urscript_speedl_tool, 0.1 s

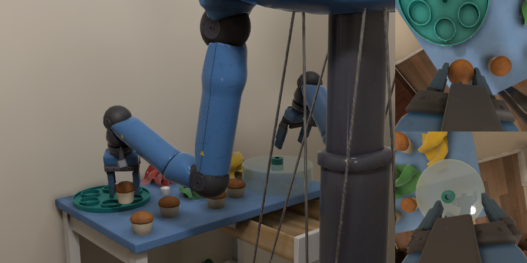R 298 434 1896, -22 92 32, 83 0 56, 94. L -220 490 1595, 1 96 28, 100 0 -3, 58. Base. Camera 1401, -1 20 98, 100 3 0

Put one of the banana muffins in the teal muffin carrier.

speedl(in_tool([0.000, 0.000, 0.000, 0.00, 0.00, 0.00]), a=5) # right
rq_move(0) # right
speedl(in_tool([0.125, -0.164, 0.017, -0.09, 0.02, 0.27]), a=5) # left
rq_move(100) # left
set_base([0.000, 0.000, 0.00])
